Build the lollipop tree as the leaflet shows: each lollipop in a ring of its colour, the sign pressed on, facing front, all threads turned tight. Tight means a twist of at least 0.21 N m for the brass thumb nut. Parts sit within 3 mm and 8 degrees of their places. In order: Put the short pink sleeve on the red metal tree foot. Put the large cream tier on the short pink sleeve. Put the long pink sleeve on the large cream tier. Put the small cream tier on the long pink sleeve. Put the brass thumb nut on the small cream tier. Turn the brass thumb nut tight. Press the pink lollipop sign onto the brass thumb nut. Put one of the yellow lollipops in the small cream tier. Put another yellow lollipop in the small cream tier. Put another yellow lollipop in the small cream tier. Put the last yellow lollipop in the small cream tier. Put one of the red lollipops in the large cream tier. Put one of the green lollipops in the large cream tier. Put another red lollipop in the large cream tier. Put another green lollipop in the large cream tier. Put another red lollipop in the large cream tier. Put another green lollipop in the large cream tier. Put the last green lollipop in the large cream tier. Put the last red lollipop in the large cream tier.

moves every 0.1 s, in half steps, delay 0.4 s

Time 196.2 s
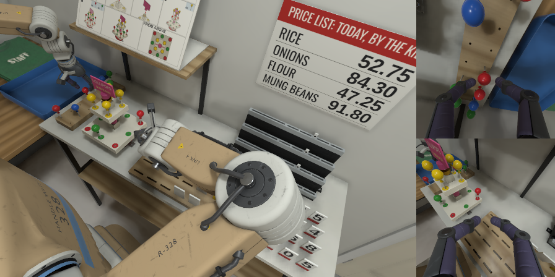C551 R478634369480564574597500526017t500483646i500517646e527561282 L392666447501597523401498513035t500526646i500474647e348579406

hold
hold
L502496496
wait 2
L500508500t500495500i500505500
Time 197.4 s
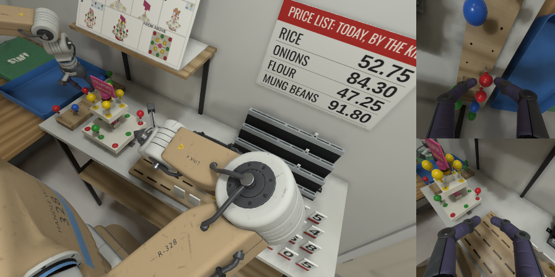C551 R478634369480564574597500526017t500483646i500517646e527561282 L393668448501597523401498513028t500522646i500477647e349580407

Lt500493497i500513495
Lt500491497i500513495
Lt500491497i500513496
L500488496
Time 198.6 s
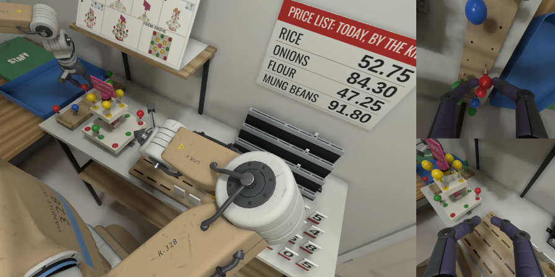C551 R478634369480564574597500526017t500483646i500517646e527561282 L393663448501597523401498514021t500519646i500481646e348578406

L531474391494520495500
L527470389492520498500
L524464387491520500500e515464492
L526462393494518504500e532446488
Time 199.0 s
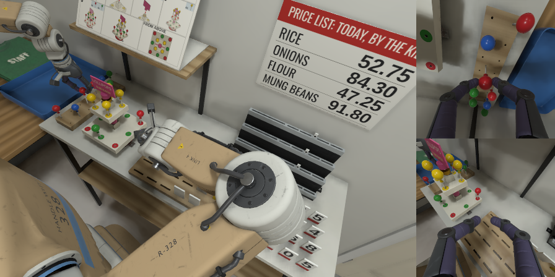C551 R478634369480564574597500526017t500483646i500517646e527561282 L397659434508598520403503524021t500519646i500481647e343576404

L535466393495516506500e558442489
L547476394496516509500e583446492
L556484398496514509500e602454490
L567492408497514505500e612462486
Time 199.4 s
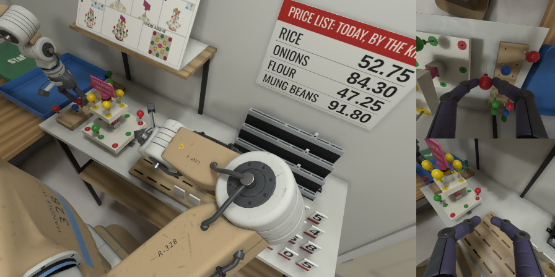C551 R478634369480564574597500526017t500483646i500517646e527561283 L403653412512598515407506537021t500519646i500481647e343571403

L577498419501514503500e620470479
L585502440504514500500
L595504462508514497500
L589506484511514496500
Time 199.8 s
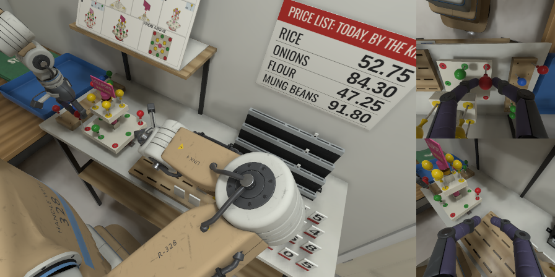C551 R478634369480564574597500526017t500483646i500517646e527561282 L411648391508599512412502547021t500519646i500481647e358560400

L571508495509512495500
L544508501506508496500
L525506503
L511504501504502497500
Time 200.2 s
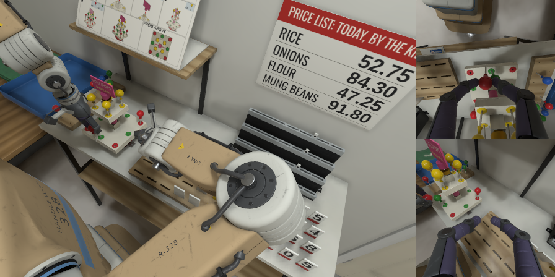C551 R478634369480564574597500526017t500483646i500517646e527561283 L428649379508599514417499555021t500519646i500481647e382555395

hold
hold
hold
hold
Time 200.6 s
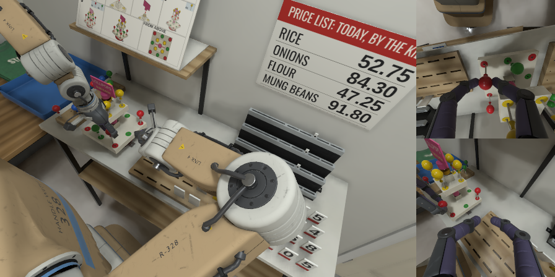C551 R479634369480564574597500526017t500483646i500517646e527561283 L439651379511598519420497560021t500519646i500481647e392557392

hold
L496498500
hold
hold
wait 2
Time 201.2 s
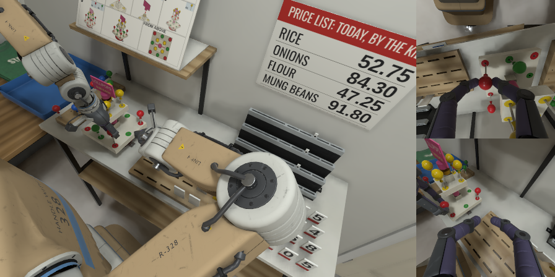C551 R478634369480564574597500526017t500483646i500517646e527561283 L440651379512597520420498560021t500519646i500481647e393557392

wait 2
L498500499498500499500
L497502496494500495500
L497504496494500493500
L497506496
L497506496498500499500
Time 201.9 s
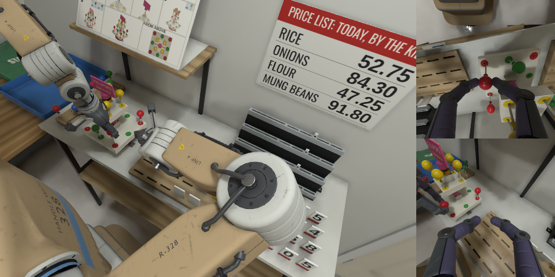C551 R478634369480564574597500526017t500483646i500517646e527561283 L440651379512597519420498560021t500519646i500481647e393557392

hold
L498500499
L498502499
L498504499
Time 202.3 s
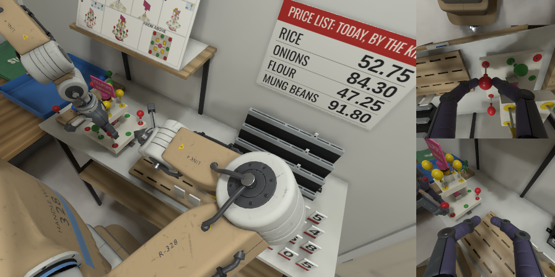C551 R478634369480564574597500526017t500483646i500517646e527561283 L439653379515597517420502560021t500519646i500481647e390559394

L499506497
L499508497
L499508497
L498508499
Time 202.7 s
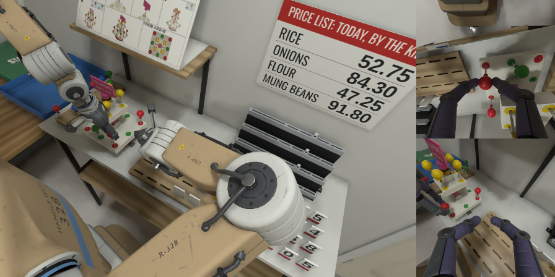C551 R478634369480564574597500526017t500483646i500517646e527561283 L439654379515598516420502560021t500519646i500481647e390560394

L498510499
hold
L499502497
hold
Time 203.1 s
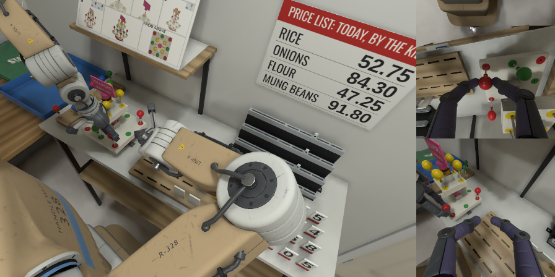C551 R478634369480564574597500526017t500483646i500517646e527561283 L440656379515598516420502560021t500519646i500481647e391561395

hold
hold
L496496498t500496499i500507498
L496494498t500499500i500501500
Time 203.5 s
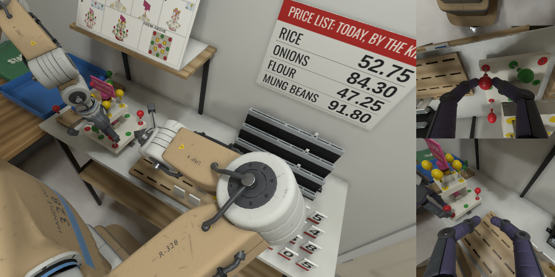C551 R478634369480564574597500526017t500483646i500517646e527561283 L440657379515598516420502560021t500519646i500481647e392562395

L497494496t500502500i500498500
L497490496t500504500i500496500
L491476496501502498500t500506500i500494500e484482497
L480460500499502497500e462472500
L455454516495506496500i500497500e420478516
L429462535494508493500
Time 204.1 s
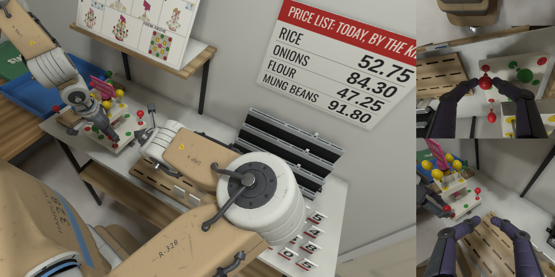C551 R478634369480564574597500526017t500483646i500517646e527561283 L439657379515598516420502560024t500520646i500479647e392562395

L412476552495510491500
L408490561495510491500
L410500566496510489500
L413506572499510488500
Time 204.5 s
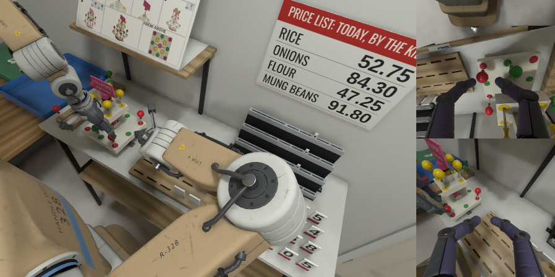C551 R479634369480564574597500526017t500483646i500517646e527561283 L435650380517597515422504562035t500526646i500474647e383557396

L427510581504510486500
L441512589508508484500
L462512597508506482500
L478512604510504483500
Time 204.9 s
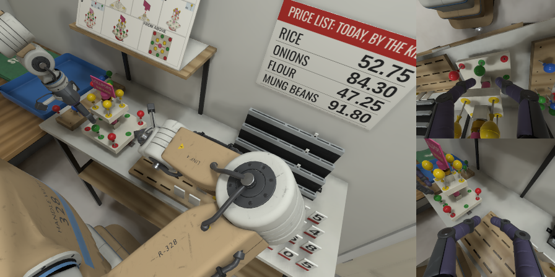C551 R478634369480564574597500526017t500483646i500517646e527561283 L417648392525596509427512567035t500526646i500474647e352565402

L489512609510504483500e470530488
L491512609511504481500
L492512611511504481500
L491512610511502481500
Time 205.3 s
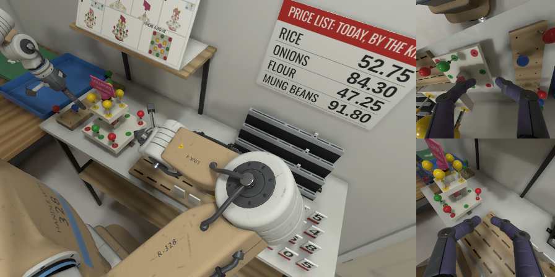C551 R478634369480564574597500526017t500483646i500517646e527561283 L405651411537592510433519572035t500526646i500474647e327581398

L493512614511502481500
L494514612511502481500
L496516613512504479500
L498518609512504479500
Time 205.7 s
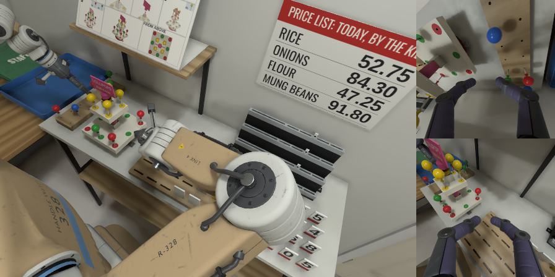C551 R478634369480564574597500526017t500483646i500517646e527561282 L403654433549586513439523575035t500526646i500474647e322587397

L503524603511502481500
L510528593510502483500
L517528568509502486500
L519526544507502490500
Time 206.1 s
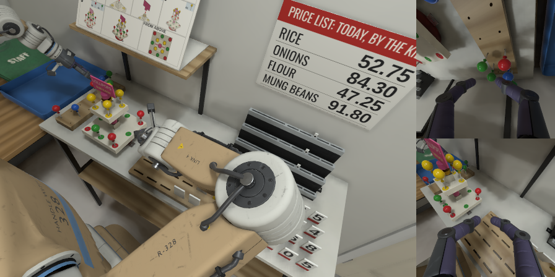C551 R478634369480564574597500526017t500483646i500517646e527561282 L402658457561578517444527578035t500526646i500474647e327589400

L519518520505502494500
L513508506503500495500
L509502500502500496500
hold
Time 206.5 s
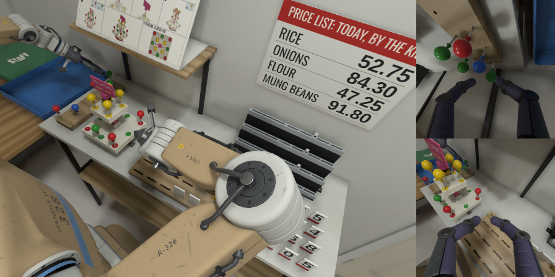C551 R478634369480564574597500526017t500483646i500517646e527561282 L403664476570569519449529581035t500526646i500474647e340596406

hold
hold
hold
hold
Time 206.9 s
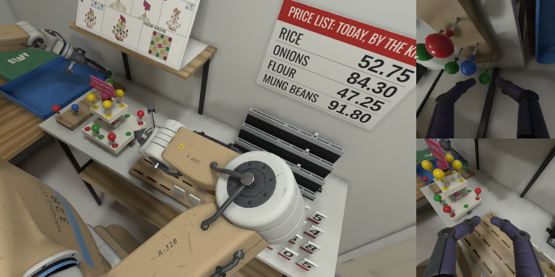C551 R478634369480564574597500526017t500483646i500517646e527561282 L405667480572566520451529582035t500526646i500474647e345601408

hold
hold
L503494495
L503494493
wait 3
L508502497t500494500i500506500
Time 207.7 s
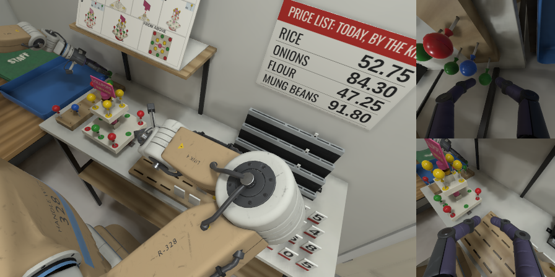C551 R478634369480564574597500526017t500483646i500517646e527561282 L406667480572566520451529582035t500526646i500474647e346601408

L514510498
L514508498t500494500i500506500
Lt500494500i500506500
Lt500494500i500506500
Lt500498499i500503499
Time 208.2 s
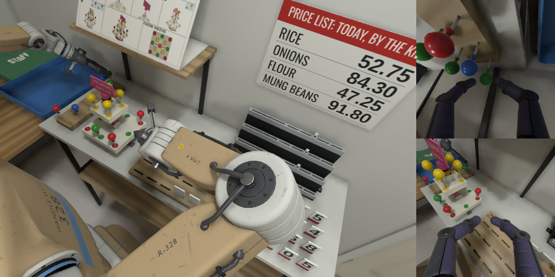C551 R478634369480564574597500526017t500483646i500517646e527561282 L406667480572566520451529582033t500525646i500475647e346601408

Lt500496498i500509497
Lt500493496i500513494
L500492496t500491496i500514494
L500482496t500490497i500514495
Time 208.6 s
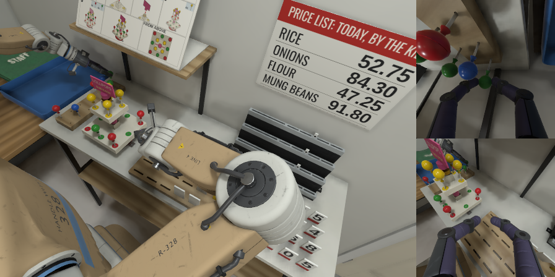C551 R478634369480564574597500526017t500483646i500517646e527561282 L408669480572566520451529582021t500518647i500480648e348602408

L500472496
L500466496
L501460494500502500500t500491497
L506446483502510501500
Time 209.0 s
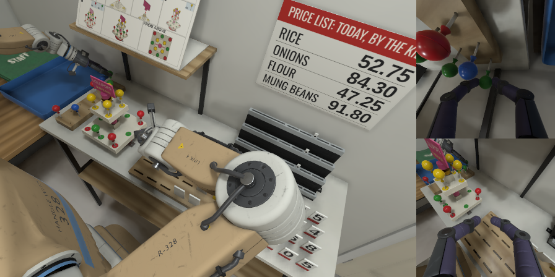C551 R478634369480564574597500526017t500483646i500517646e527561282 L408669480572566520451529582019t500518646i500482646e348602408

L510432469503518499500
L512422450504528500500
L511422434504534502500
L510438416502536501500
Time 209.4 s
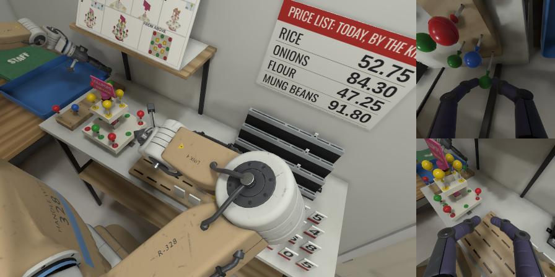C551 R478634369480564574597500526017t500483646i500517646e527561282 L408663480573566520451529582019t500518646i500481647e346598408

L510460403499536502500
L510486397497536501500e480496491
L515500392497538501500e480504495
L517510393497536501500e487506494
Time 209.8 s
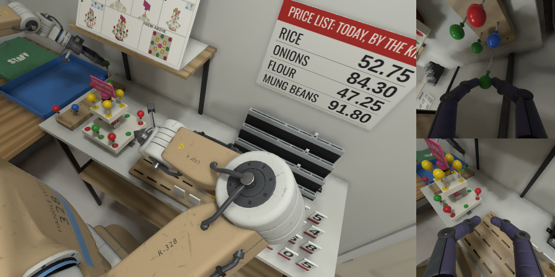C551 R478634369480564574597500526017t500483646i500517646e527561282 L410649471575566509466526590019t500518646i500481647e342589407

L520510390497536501500e489500495
L520510390497536501500e490496498
L518512389498536499500
L517512398497534501500
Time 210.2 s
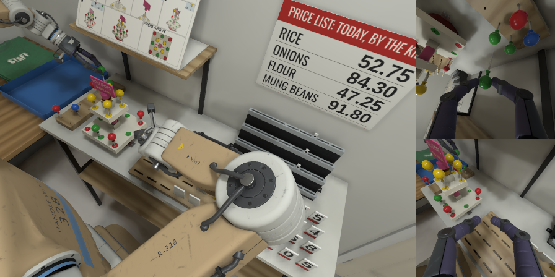C551 R478634369480564574597500526017t500483646i500517646e527561282 L412645451574566490489527596019t500518646i500481647e335586404

L515512406497532501500
L512510426497526501500e509512509
L508510449498518499500e510510507
L505508471498512499500
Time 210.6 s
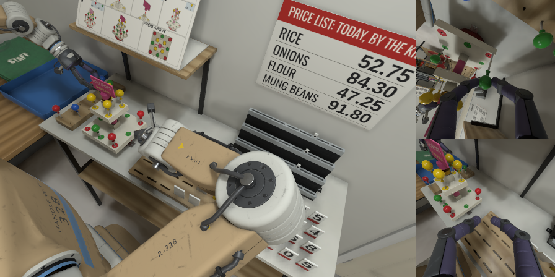C551 R478634369480564574597500526017t500483646i500517646e527561282 L416648429569566472512527595019t500518646i500481647e332586402

L503504484500508500500
L502502492
hold
hold
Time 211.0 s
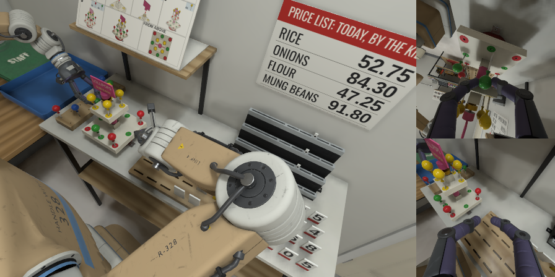C551 R478634369480564574597500526017t500483646i500517646e527561282 L418651414563566459529529591019t500518646i500481647e332588403

hold
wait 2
L499498497
hold
hold
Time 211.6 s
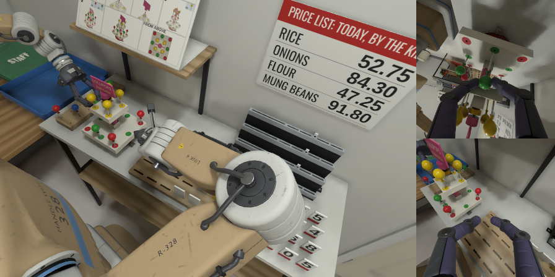C551 R478634369480564574597500526017t500483646i500517646e527561283 L418652412561566457532529590019t500518646i500481647e333587403

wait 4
L501498498501500498500
L500502500500500496500
L498504499500500496500
L499504497
L500502496
L502502496
L501502498
hold
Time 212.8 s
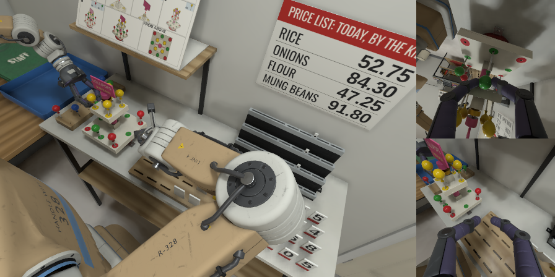C551 R478634369480564574597500526017t500483646i500517646e527561283 L418653413563565457533528590019t500518646i500481647e333588403

L499502497
L500504496
L500508496
L500508496
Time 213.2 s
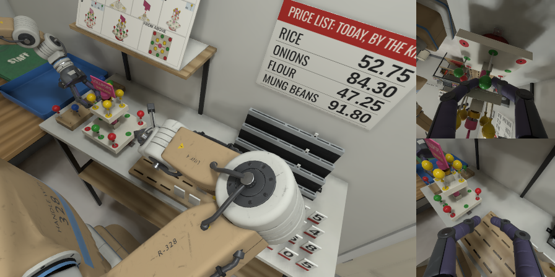C551 R478634369480564574597500526017t500483646i500517646e527561283 L418654413563564457533528590019t500518646i500481647e333589403

L501508498
L501508498
L499506497
hold
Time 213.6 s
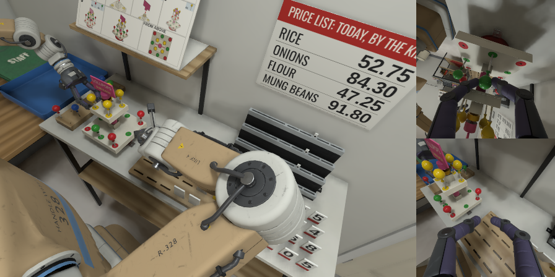C551 R478634369480564574597500526017t500483646i500517646e527561283 L418655412563564457533528590019t500518646i500481647e333589403

hold
hold
hold
hold
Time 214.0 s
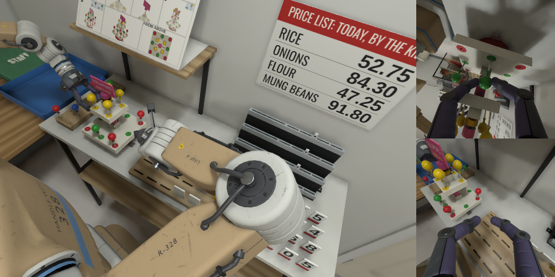C551 R478634369480564574597500526017t500483646i500517646e527561283 L418658413563564457533528590019t500518646i500481647e334590404

hold
Lt500495498i500508497
L499494497t500499500i500501500
Lt500502500i500498500
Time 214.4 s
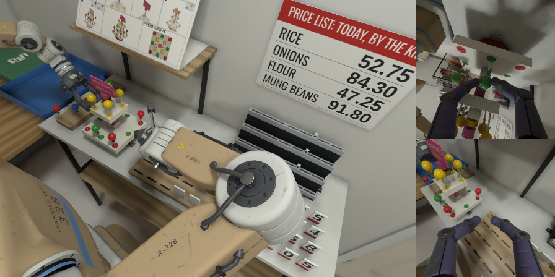C551 R478634369480564574597500526017t500483646i500517646e527561283 L418658413563565457533528590019t500518646i500481647e334590404

L496492500t500504500i500496500
L485486504499500497500t500508500i500493500
L469480510501498494500i500494500
L442488511503494488500i500497500
L417502508507492481500
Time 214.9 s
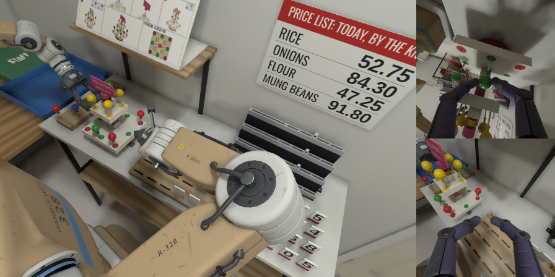C551 R478634369480564574597500526017t500483646i500517646e527561283 L418657413563565457533528590022t500519646i500480647e334590404

L398512506506490477500
L395516504507490475500
L396518505507490475500
L398520506507490475500
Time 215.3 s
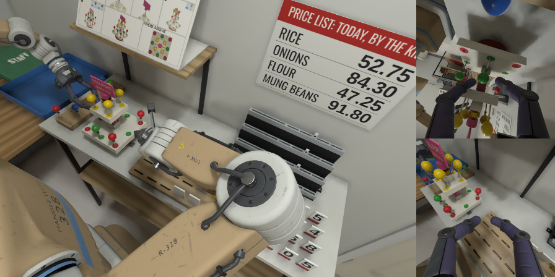C551 R478634369480564574597500526017t500483646i500517646e527561283 L412655415566562458533526591036t500526646i500474647e328591401

L403526505506492477500
L414530504506492478500
L437530502506492483500
L460528501506494487500
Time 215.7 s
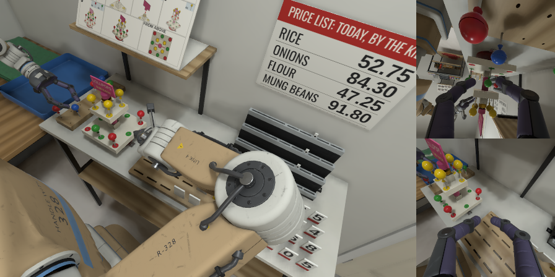C551 R478634369480564574597500526017t500483646i500517646e527561282 L391658417579551467529516594036t500527646i500474647e312597389

L483520499503498493500
L495512496502498496500
L501504494501498498500
hold
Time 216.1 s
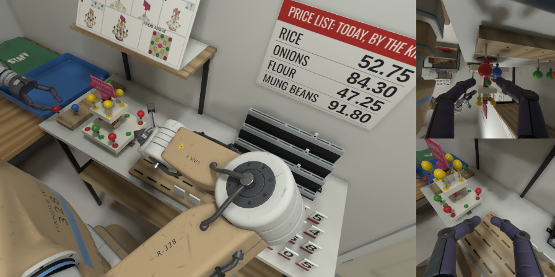C551 R478634369480564574597500526017t500483646i500517646e527561282 L373665419588539474525507596036t500527646i500474647e307600384

hold
hold
hold
hold
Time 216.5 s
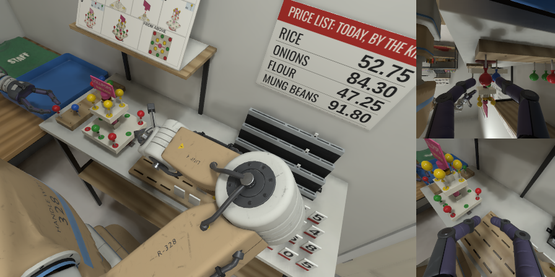C551 R478634369480564574597500526017t500483646i500517646e527561282 L371669419590536476524505597036t500527646i500474647e308601384

L502492496
hold
L500494496
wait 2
L510498493t500494500i500506500
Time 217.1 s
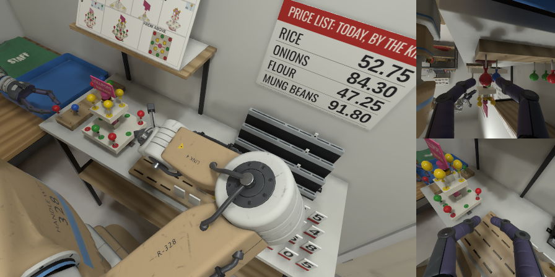C551 R478634369480564574597500526017t500483646i500517646e527561282 L371668419590536476524505597036t500527646i500474647e307601384

L519502491
Lt500494500i500506500
L505496494t500494500i500506500
Lt500496500i500501500
Lt500496499i500506498
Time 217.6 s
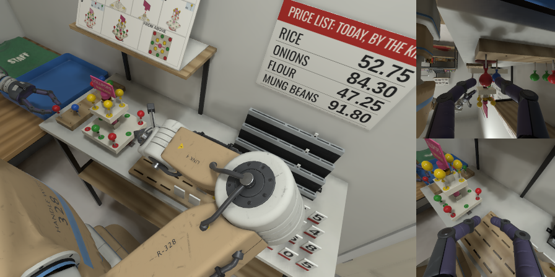C551 R478634369480564574597500526017t500483646i500517646e527561282 L372669419590536476524505597030t500524646i500477647e308601384

Lt500494497i500512495
Lt500492496i500516494
L502494496
L502484496t500491497
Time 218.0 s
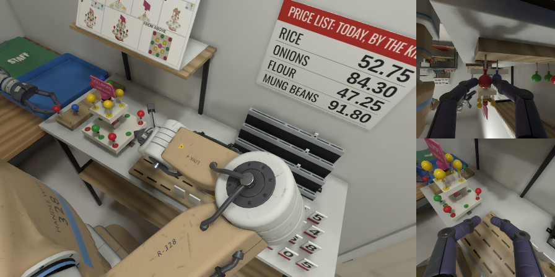C551 R478634369480564574597500526017t500483646i500517646e527561282 L373669419590536476524505597024t500519647i500479648e308601384

L500472496
L498464495
L503462493
L523462484
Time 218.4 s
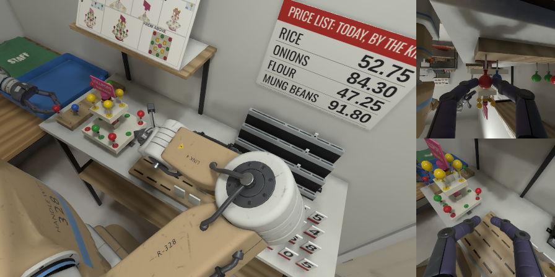C551 R478634369480564574597500526017t500483646i500517646e527561282 L374669419590536476524505597021t500519646i500481646e308601384

L544464472e488492483
L565464460
L578464450
L589462446
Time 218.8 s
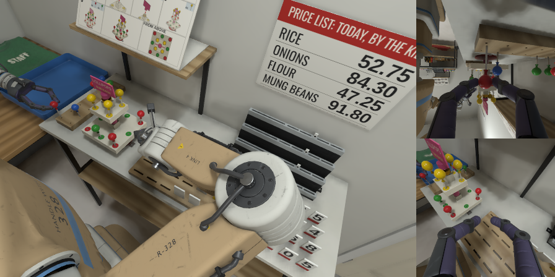C551 R478634369480564574597500526017t500483646i500517646e527561282 L374663418590536476523505597021t500519646i500481646e306601381

L584464447
L584468448
L577474452
L560486462
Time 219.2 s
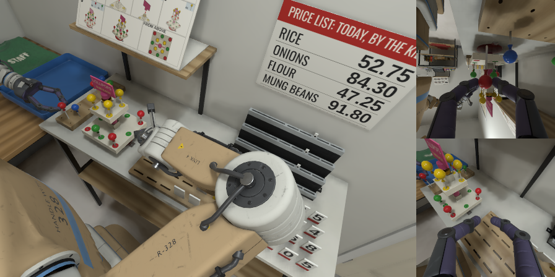C551 R478634369480564574597500526017t500483646i500517646e527561282 L388656410590536476524505597021t500519646i500481646e303600377

L542496471
L524502482
L514504489
hold
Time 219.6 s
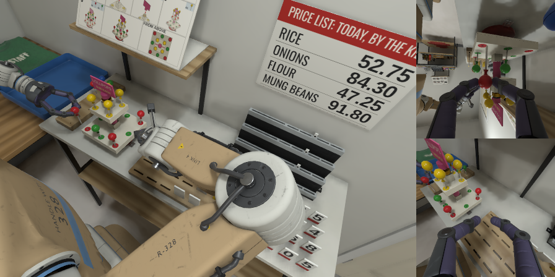C551 R478634369480564574597500526017t500483646i500517646e527561283 L404651400590536476524505597021t500519646i500481646e303600377

hold
hold
hold
hold
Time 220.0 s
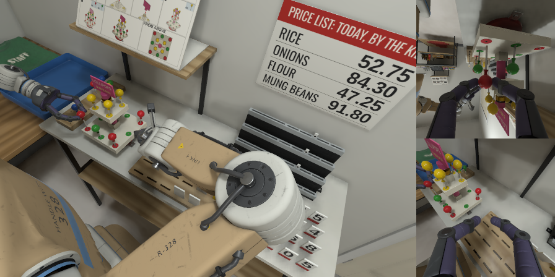C551 R478634369480564574597500526017t500483646i500517646e527561283 L409652397590536476524505597021t500519646i500481646e304600380

L501500498
hold
hold
hold
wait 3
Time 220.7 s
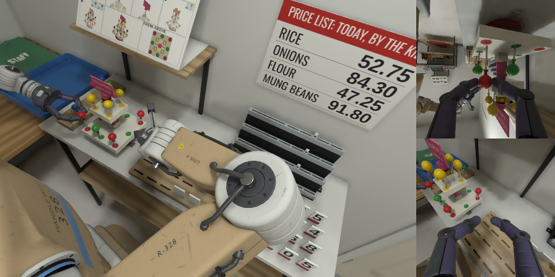C551 R478634369480564574597500526017t500483646i500517646e527561283 L409652397590536476524505597021t500519646i500481646e305600380

L499498497498500499500
L499500497496500500500
L499502497495500502500
L499504497
L499504497
L501502498
L501500498
L500500496
